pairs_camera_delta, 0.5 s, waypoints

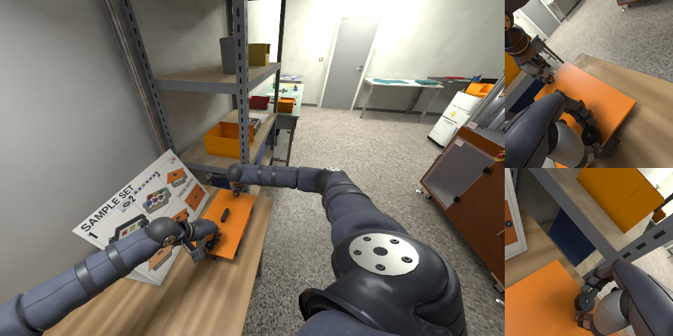R -76 116 800, 0 81 59, -5 -59 81, 27, tips 16 26 125, 24 68 126, 6 68 126, -10 40 65, -21 39 59. L -147 270 588, 0 81 59, -58 48 -66, 26, tips 14 -26 124, 24 -66 125, 7 -68 126, -10 -41 65, -21 -39 59. Base. Head -41 36. Camera 638, 0 -81 -59

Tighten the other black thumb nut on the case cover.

R: position x=-1 y=+1 z=+0 rotation rx=+0.0 ry=+27.8 rz=+20.4 grip=-17 thumb thumb_x=+1 thumb_y=+14 thumb_z=-4 index index_x=-1 index_y=-8 index_z=-2 middle middle_x=+0 middle_y=-8 middle_z=-3 ring ring_x=+0 ring_y=+1 ring_z=-5 little little_x=+1 little_y=+0 little_z=-3 | L: position x=-1 y=+0 z=+0 rotation rx=-0.1 ry=+33.3 rz=+24.5 grip=-17 thumb thumb_x=+1 thumb_y=-13 thumb_z=-4 index index_x=-1 index_y=+4 index_z=-2 middle middle_x=-1 middle_y=+7 middle_z=-3 ring ring_x=+0 ring_y=+0 ring_z=-5 little little_x=+1 little_y=+0 little_z=-4 | base forward=+0 left=+0 turn_left=+0.0
